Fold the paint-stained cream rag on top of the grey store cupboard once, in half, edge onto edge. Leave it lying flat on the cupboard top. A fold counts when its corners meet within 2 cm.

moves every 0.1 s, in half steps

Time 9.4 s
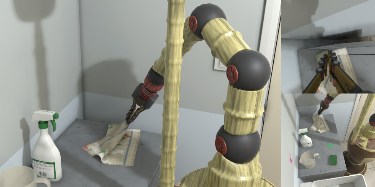C526 R496724658460586532580550467002e555592567

hold
R498494496
hold
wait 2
R520512499500512500500
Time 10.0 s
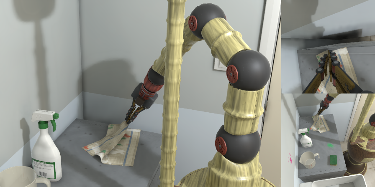C526 R495723658460586532580550467002e555591567

R534526501500524500500
R538534499501524502500
R527528500503518501500
R517522498502512499500
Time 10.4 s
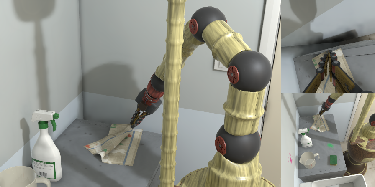C526 R501729659464586537574550456002e556594567

R508514498500506500512
R503506496500502500500
hold
hold
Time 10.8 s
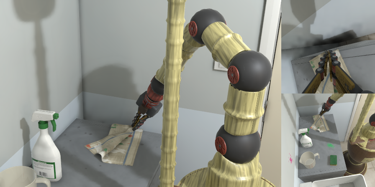C526 R502732659466586538573550454005e556595567

hold
hold
hold
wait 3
R504498498
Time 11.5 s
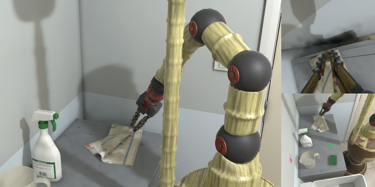C526 R502732659466586538573550454014e556595567

hold
hold
R501496497
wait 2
R500480496499502498500
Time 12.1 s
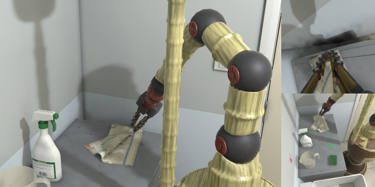C526 R502732659466586538573550454014e556596567

R494462492496504497505
R482448487492506493500
R470450477488508490500e467442519
R459454472485510488511
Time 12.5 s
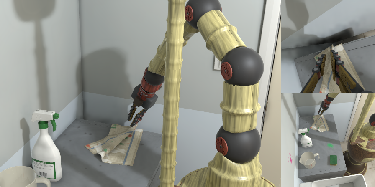C526 R498723656472589535573543448019e551585569

R450462463482512487500
R440470457481514485500
R428476451478516484506
R414482441476518483500
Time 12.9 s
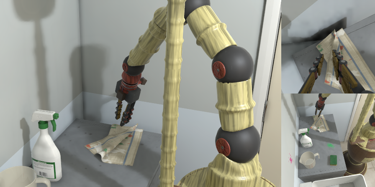C526 R485718647484596524571528436031e543580568

R401494434471522483500
R394508428469522484500
R398520433470520486500
R413530439474516489500
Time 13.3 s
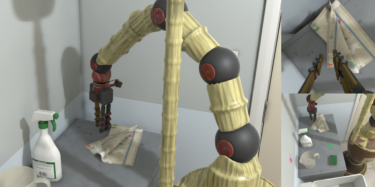C526 R465720634498600506563506423031e528586570

R432538450481512494500
R456540466490506498500
R476534479
hold
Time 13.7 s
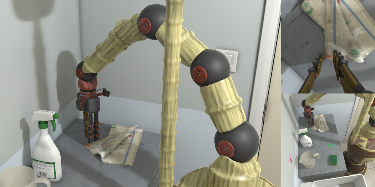C526 R456728628501600500560499420031e518594572

hold
hold
R501498497
hold
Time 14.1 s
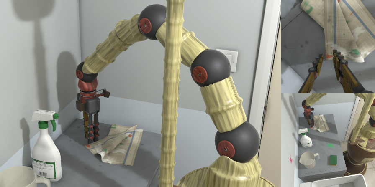C526 R456728628501600500560500420031e518594572

R499500498
hold
hold
hold
R503508496501502502500
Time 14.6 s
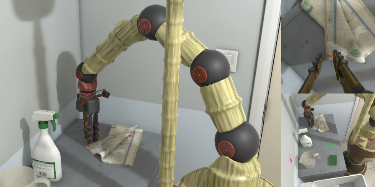C526 R456729628500600500560500420031e518594573

R504520498
R504524498500502500500
R502516499
R501512497
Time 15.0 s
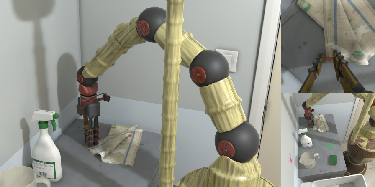C526 R456733628500600500559500420031e517597574

R502510495500500500469
hold
hold
hold
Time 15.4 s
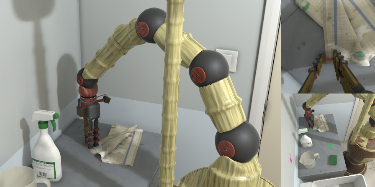C526 R456734628500600500559500420030e516597574

hold
hold
hold
hold
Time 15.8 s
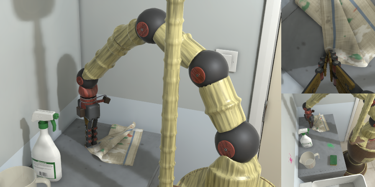C526 R456735628500600500559499420003e516598574

hold
hold
hold
hold
